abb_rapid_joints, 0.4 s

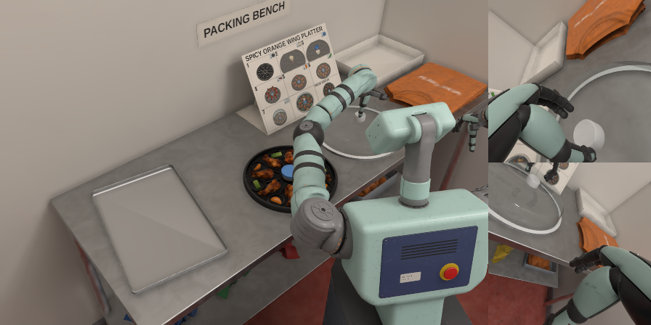R joints 61 141 -30 136 -83 53 -155, 423 -332 142, 0 0 -100, 100 0 0, 81, tips 13 -10 103, 18 89 104, 3 90 105. L joints 115 18 -60 50 92 -84 52, 684 -103 104, 0 1 -100, -87 49 0, 54, tips 13 -6 104, 18 -72 105, 4 -72 105. Torso joints 108. Base. Camera -563 505 1024, 74 -11 -66, -15 -99 -1
T_ROB_R: MoveAbsJ [61.1,140.6,-29.7,136.1,-83.1,53.4,-154.9], vmax, fine, tool0;
T_ROB_R: g_MoveTo 80.6;
T_ROB_R: Set_thumb [12.6,-10.4,103.3];
T_ROB_R: Set_index [17.8,89.0,104.3];
T_ROB_R: Set_middle [3.4,89.6,105.3];
T_ROB_L: MoveAbsJ [114.6,18.2,-59.8,50.4,92.2,-84.4,52.3], vmax, fine, tool0;
T_ROB_L: g_MoveTo 53.6;
T_ROB_L: Set_thumb [12.7,-6.2,104.4];
T_ROB_L: Set_index [17.6,-72.5,105.1];
T_ROB_L: Set_middle [3.6,-72.4,105.2];
Set_torso [108.0];
Set_base [0.0,0.0,0.0];

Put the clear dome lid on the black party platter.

T_ROB_R: MoveAbsJ [61.2,140.7,-29.7,136.1,-83.0,53.4,-155.0], vmax, fine, tool0;
T_ROB_L: MoveAbsJ [111.6,18.4,-60.8,53.2,89.4,-82.1,53.5], vmax, fine, tool0;
T_ROB_L: g_MoveTo 49.2;
T_ROB_L: Set_thumb [12.7,-10.2,104.4];
T_ROB_L: Set_index [17.6,-68.5,105.1];
T_ROB_L: Set_middle [3.6,-69.4,105.2];
Set_base [0.0,-0.1,0.0];
